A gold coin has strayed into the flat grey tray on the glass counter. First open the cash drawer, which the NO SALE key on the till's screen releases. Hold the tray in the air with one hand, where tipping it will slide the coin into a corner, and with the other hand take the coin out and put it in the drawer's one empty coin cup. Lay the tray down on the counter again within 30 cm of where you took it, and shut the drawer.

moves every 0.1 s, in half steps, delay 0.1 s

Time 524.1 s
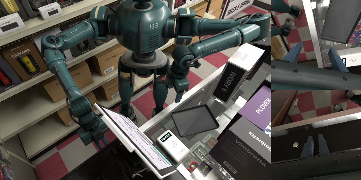C552 R463679318525591468578500562020e409612400 L539660368499600500524500403070e608598396

R444458570500500500540
R451454562500500500537
R464460546
R480474524
hold
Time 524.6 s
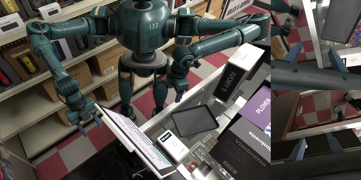C552 R452669332525591467578501562060e396606411 L539660368499600500524500403070e608598396

hold
hold
R498500501
hold
R500500500
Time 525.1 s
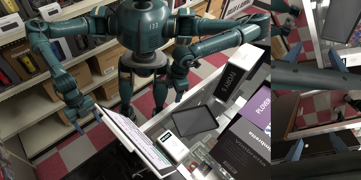C552 R451668333525591468578500562070e395606412 L539660368499600500524500403070e608598396

hold
hold
hold
hold
hold
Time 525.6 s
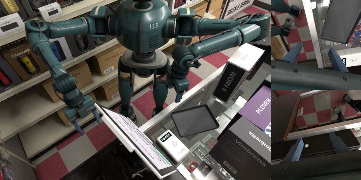C552 R451668333525591468578500562070e396606412 L539660368499600500524500403070e608598396

hold
hold
hold
hold
hold
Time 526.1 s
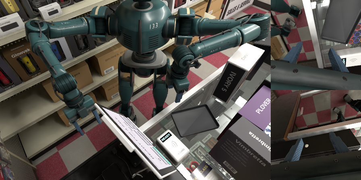C552 R451668333525591468578500562070e396606412 L539660368499600500524500403070e608598396

done
